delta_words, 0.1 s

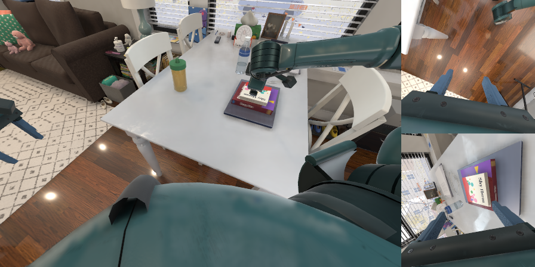R 221 281 494, 33 63 70, -27 78 -57, 106. L -475 318 212, 0 100 -1, -14 0 -99, 68. Camera 473, 0 78 63, 100 0 0

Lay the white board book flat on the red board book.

R left 6 up 14 near 9 tipaway 0 open 4 L right 0
